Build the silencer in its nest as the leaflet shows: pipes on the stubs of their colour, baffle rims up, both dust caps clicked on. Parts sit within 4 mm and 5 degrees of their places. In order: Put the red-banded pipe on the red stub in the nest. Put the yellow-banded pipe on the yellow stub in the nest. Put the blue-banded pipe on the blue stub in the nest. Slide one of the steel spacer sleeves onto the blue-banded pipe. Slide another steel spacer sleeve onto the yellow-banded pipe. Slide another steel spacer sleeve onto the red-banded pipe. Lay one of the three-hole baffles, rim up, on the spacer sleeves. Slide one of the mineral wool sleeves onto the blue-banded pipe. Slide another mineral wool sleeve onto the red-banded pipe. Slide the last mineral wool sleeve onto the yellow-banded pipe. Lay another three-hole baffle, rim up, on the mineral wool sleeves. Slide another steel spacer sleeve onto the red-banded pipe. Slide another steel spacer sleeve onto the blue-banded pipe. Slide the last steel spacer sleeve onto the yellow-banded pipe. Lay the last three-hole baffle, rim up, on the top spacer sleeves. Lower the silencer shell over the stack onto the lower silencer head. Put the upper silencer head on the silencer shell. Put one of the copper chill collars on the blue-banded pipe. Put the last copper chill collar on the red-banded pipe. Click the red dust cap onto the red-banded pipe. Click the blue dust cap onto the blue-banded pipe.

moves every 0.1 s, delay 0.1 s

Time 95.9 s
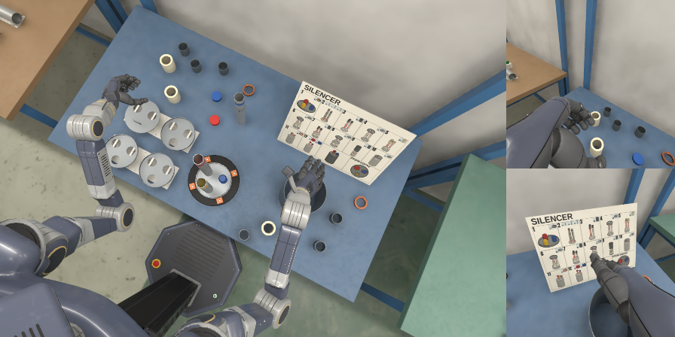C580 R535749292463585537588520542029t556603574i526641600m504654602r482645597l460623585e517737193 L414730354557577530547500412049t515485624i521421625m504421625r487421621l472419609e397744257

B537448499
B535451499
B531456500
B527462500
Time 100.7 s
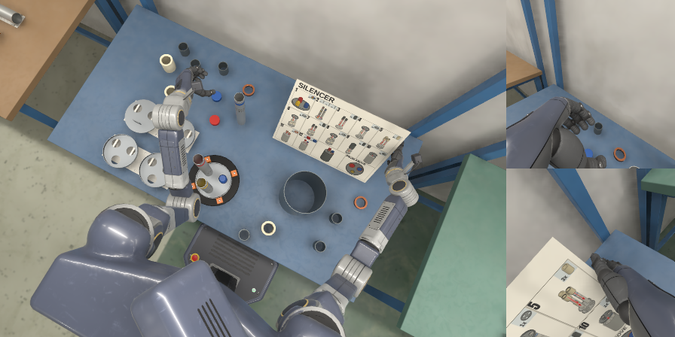C580 R613774321449548571582552524029t555604574i526642599m504654602r483645597l460623585e570731214 L464730361557577530546500411049t515485624i521421625m504421625r487421621l472419609e446744264

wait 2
R495499501
R492499503t501500500
R491499503
R492499503t501500500
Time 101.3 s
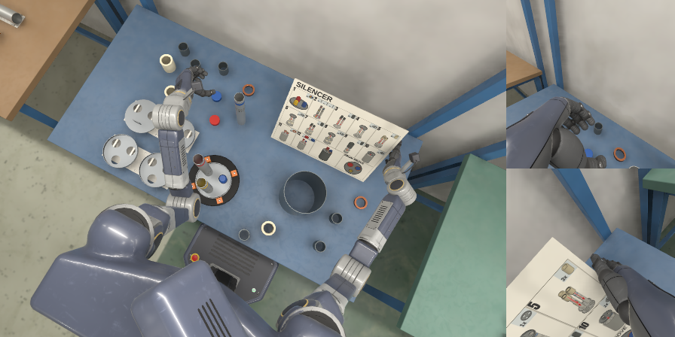C580 R611774322449548571582553524029t554604575i526642599m504654602r483645597l460623585e569732214 L464730361557577530546500411049t515485624i521421625m504421625r487421621l472419609e446744264

Rt501500500
Rt502499500
hold
Rt501500500
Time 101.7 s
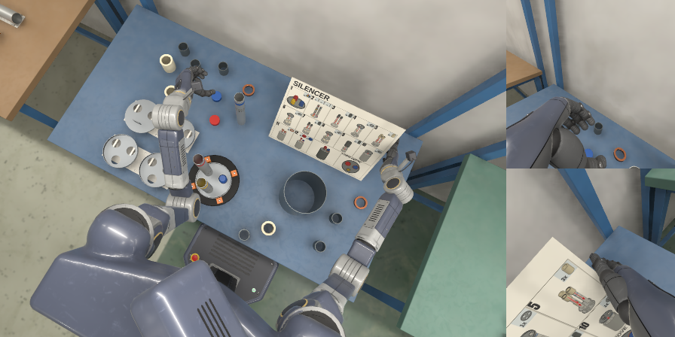C580 R609774323449548571582552524029t556604574i526642599m504654602r483645597l460623585e568732215 L464730361557577530546500411049t515485624i521421625m504421625r487421621l472419609e446744264

R501499498t499500500 L500499499t500504500i500496500m500496500r500496500l501496500
R510499493 L502500499500503502500
R520497487500501499500t500500499 L506501499500507505500l500497500
R519488480499501496500t499501500 L509503500500510508500
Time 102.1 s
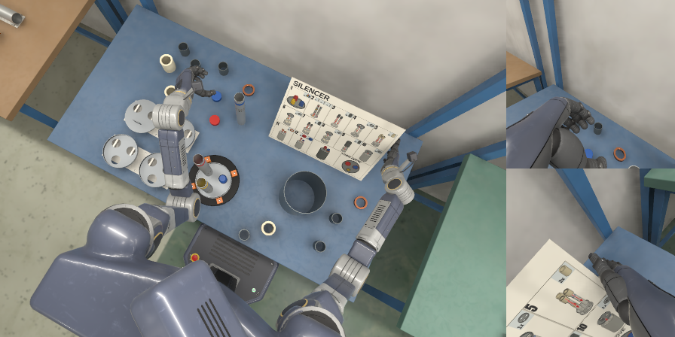C580 R611774322449548571582552524030t557603574i526642599m504654602r483645597l460623585e569732214 L464730361556577529545501410054t515487624i521418625m504418625r487418621l473416609e446744264

R511478474498501492500t498501500 L511503500500512510500
R499468472497501488500 L512502499500513510500
R489461471497501486500 L512503498500513510500
R484458471496502485500e485512478 L511504499500514510500
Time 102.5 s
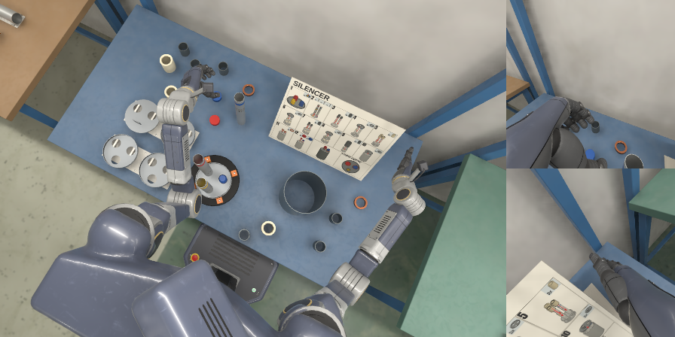C580 R617765311456555571588543520029t556604574i526642599m504654602r483645597l460623585e568735207 L469732361549585519528506404056t514489624i521417625m504417625r487417621l472415609e446743267

R483458471496502485500t501500500e486509481 L511504500500514510500
R484458471496501485500t501500500 L513503500500513510500
R485459471496501485500 L514503499500513510500
R485461472496501485500 L513504499500513510500
